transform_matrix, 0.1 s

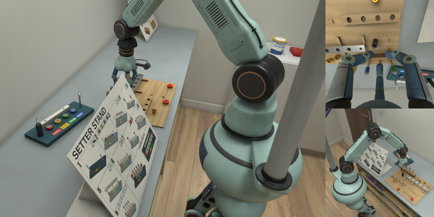R 454 -226 120, 0 1 -100, 55 84 0, 32, tips 0 -24 146, 21 12 147, -21 12 146. Base. Camera 172 728 688, 10 -83 -56, -98 -18 10
matrix: -0.836 0.549 -0.003 0.454 0.549 0.836 0.005 -0.226 0.006 0.003 -1.000 0.120; gripper: 0.032; thumb: 0.000 -0.024 0.146; index: 0.021 0.012 0.147; middle: -0.021 0.012 0.146
base: 0.000 0.000 0.000

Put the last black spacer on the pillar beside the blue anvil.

matrix: -0.831 0.556 -0.003 0.443 0.556 0.831 0.007 -0.240 0.006 0.004 -1.000 0.102; index: 0.021 0.012 0.146
